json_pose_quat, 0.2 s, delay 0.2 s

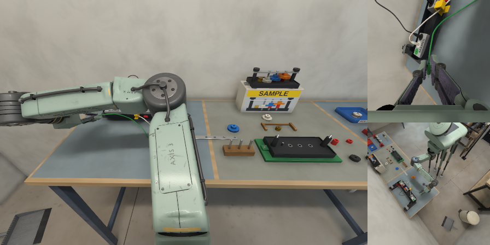R 730 360 93, 77 -17 -62, -63 -33 -70, 9. Base. Head 0 38. Camera 242 0 441, 79 0 -61, 0 -100 0
{"arm": {"position": [0.730, 0.360, 0.093], "rotation": [0.186, -0.713, 0.549, -0.395], "gripper": 0.009}, "base": [0.000, 0.000, 0.000], "head": [-0.001, 0.661]}

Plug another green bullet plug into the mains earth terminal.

{"arm": {"position": [0.769, 0.359, 0.102], "rotation": [0.129, -0.749, 0.321, -0.565], "gripper": 0.000}}
